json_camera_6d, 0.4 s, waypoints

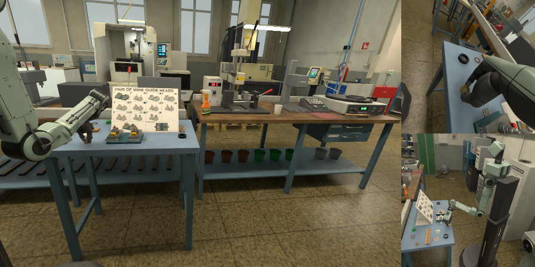R -599 30 989, -5 93 37, -88 -21 42, 10, tips 20 36 148, 21 75 149, 8 53 77, -13 50 68. Base. Camera 1320, 5 -93 -37
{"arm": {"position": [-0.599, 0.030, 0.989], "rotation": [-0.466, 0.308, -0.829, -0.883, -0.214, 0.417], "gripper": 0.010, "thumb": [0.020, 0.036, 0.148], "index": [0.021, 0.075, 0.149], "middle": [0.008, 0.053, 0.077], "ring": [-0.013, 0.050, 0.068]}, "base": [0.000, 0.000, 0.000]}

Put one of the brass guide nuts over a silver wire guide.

{"arm": {"position": [-0.553, -0.035, 1.006], "rotation": [-0.516, 0.293, -0.805, -0.855, -0.227, 0.465], "gripper": 0.000, "thumb": [0.021, 0.044, 0.146], "index": [0.022, 0.066, 0.147], "middle": [0.008, 0.053, 0.077], "ring": [-0.014, 0.052, 0.067]}, "base": [0.000, 0.000, 0.000]}
